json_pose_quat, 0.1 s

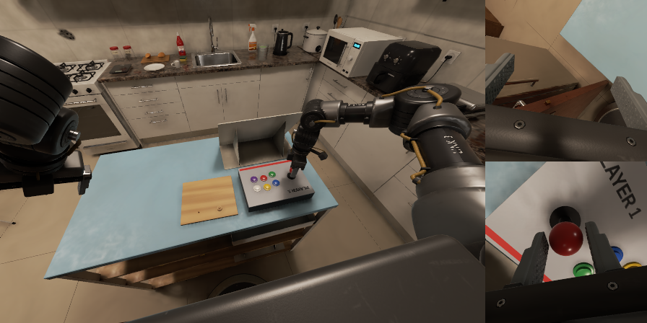R 520 -338 100, 0 0 -100, -92 39 0, 43. L 382 354 382, 5 62 -78, 41 -73 -55, 110. Base. Camera 127 -17 677, 64 -14 -75, -22 -98 0
{"right": {"position": [0.520, -0.338, 0.100], "rotation": [0.002, -0.550, 0.835, 0.001], "gripper": 0.043}, "left": {"position": [0.382, 0.354, 0.382], "rotation": [0.316, -0.925, -0.189, -0.092], "gripper": 0.110}, "base": [0.000, 0.000, 0.000]}

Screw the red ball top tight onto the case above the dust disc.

{"right": {"position": [0.519, -0.338, 0.100], "rotation": [0.001, -0.569, 0.823, 0.001]}, "left": {"position": [0.382, 0.354, 0.381]}}
